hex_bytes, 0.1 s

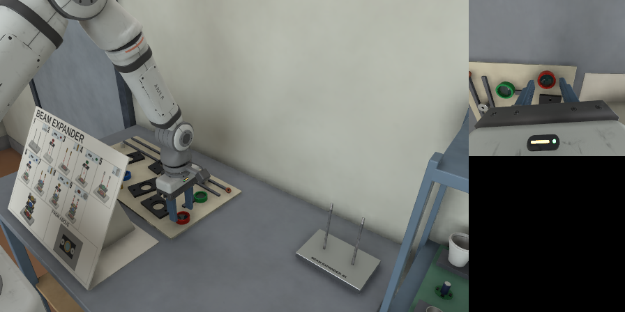R -138 590 724, 0 100 -1, -56 -1 -83, 51. Base. Camera 629, 0 51 86, 100 0 0

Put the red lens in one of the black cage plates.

7FC7FB8358268018008A4800800800
